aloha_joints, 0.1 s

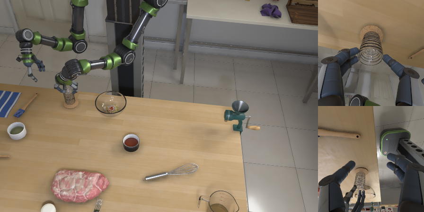R joints 44 3 123 37 -100 157, 411 -412 132, 0 26 -97, -100 0 0, 74, tips 0 -46 145, 12 44 146, -12 45 147. L joints -37 32 79 34 -85 152, 494 -206 118, -25 -6 -97, 24 -97 0, 55, tips 0 36 145, 12 -36 147, -12 -36 147. Torso joints 714. Base. Camera 1695 442 1412, -67 -7 -74, -15 99 5
[-0.649, 0.564, 1.371, 0.594, -1.478, 2.647, 0.43, 0.000, 0.036, 0.145, 0.012, -0.036, 0.147, -0.012, -0.036, 0.147, 0.765, 0.061, 2.154, 0.643, -1.754, 2.744, 0.58, 0.000, -0.046, 0.145, 0.012, 0.044, 0.146, -0.012, 0.045, 0.147, 0.714, 0.000, 0.000, 0.000]

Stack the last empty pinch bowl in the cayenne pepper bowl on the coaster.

[-0.649, 0.565, 1.372, 0.594, -1.479, 2.648, 0.48, 0.000, 0.039, 0.145, 0.012, -0.040, 0.147, -0.012, -0.041, 0.147, 0.765, 0.061, 2.153, 0.642, -1.754, 2.744, 0.59, 0.000, -0.046, 0.145, 0.012, 0.045, 0.146, -0.012, 0.046, 0.147, 0.714, 0.000, 0.000, 0.000]
